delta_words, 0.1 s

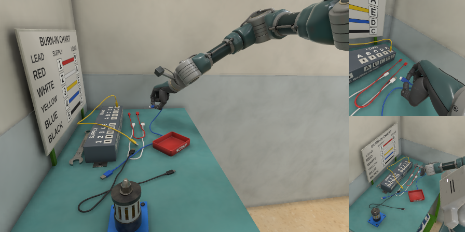R -70 291 770, -31 95 -3, -50 -13 86, 1, tips 19 36 106, 18 57 108, 6 46 62, -11 44 55, -22 42 51. Base. Camera 1194, 2 39 92, 100 -4 0

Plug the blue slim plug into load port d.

R right 8 down 22 near 3 tipnear 7 cw 5 tipleft 3 close 1t501509494i501494497m500500500r500500500l500500501 B500500500
